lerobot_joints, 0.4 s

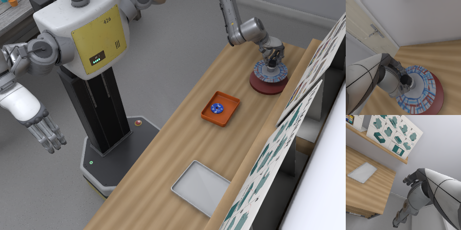R joints 58 116 -27 109 -71 77 -157, 442 -408 497, 0 0 -100, 100 0 0, 104, tips 9 -10 133, 25 112 135, 7 113 135, -11 113 131. L joints 31 81 -47 114 41 -86 106, 573 542 123, 0 1 -100, -49 -87 -1, 24, tips 15 -31 134, 25 -74 136, 6 -70 135, -11 -65 131. Torso joints 727. Base. Camera 1070 -522 1187, -46 41 -78, 73 68 -7
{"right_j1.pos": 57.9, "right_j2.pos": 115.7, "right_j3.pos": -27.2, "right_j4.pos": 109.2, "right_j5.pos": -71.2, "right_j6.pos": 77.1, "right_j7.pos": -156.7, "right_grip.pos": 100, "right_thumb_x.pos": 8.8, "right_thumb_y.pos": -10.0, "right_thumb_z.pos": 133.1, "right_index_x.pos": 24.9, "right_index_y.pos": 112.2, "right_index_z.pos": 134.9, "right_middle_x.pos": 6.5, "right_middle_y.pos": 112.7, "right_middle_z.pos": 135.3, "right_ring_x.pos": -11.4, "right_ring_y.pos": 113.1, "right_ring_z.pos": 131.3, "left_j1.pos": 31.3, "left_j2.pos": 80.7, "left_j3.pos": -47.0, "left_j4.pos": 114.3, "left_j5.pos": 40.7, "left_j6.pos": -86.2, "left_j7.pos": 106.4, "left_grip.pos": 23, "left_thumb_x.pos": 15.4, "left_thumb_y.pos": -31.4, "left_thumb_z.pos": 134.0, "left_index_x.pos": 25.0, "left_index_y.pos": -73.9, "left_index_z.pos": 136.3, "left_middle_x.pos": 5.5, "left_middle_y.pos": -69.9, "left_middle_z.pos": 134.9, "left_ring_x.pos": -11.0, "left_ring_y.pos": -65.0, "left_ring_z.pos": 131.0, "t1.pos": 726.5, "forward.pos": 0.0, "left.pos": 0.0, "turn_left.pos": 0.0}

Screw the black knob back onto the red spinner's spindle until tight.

{"right_j1.pos": 57.9, "right_j2.pos": 115.6, "right_j3.pos": -27.1, "right_j4.pos": 109.2, "right_j5.pos": -71.3, "right_j6.pos": 77.2, "right_j7.pos": -156.6, "right_grip.pos": 100, "right_thumb_x.pos": 8.8, "right_thumb_y.pos": -9.9, "right_thumb_z.pos": 133.1, "right_index_x.pos": 24.9, "right_index_y.pos": 112.2, "right_index_z.pos": 134.9, "right_middle_x.pos": 6.5, "right_middle_y.pos": 112.7, "right_middle_z.pos": 135.4, "right_ring_x.pos": -11.4, "right_ring_y.pos": 113.0, "right_ring_z.pos": 131.4, "left_j1.pos": 32.0, "left_j2.pos": 79.6, "left_j3.pos": -46.9, "left_j4.pos": 113.6, "left_j5.pos": 41.1, "left_j6.pos": -88.8, "left_j7.pos": 108.4, "left_grip.pos": 9, "left_thumb_x.pos": 18.4, "left_thumb_y.pos": -65.4, "left_thumb_z.pos": 120.0, "left_index_x.pos": 22.7, "left_index_y.pos": -48.4, "left_index_z.pos": 127.8, "left_middle_x.pos": 6.5, "left_middle_y.pos": -61.2, "left_middle_z.pos": 131.5, "left_ring_x.pos": -11.0, "left_ring_y.pos": -65.7, "left_ring_z.pos": 131.0, "t1.pos": 726.5, "forward.pos": -0.1, "left.pos": 0.1, "turn_left.pos": 0.1}
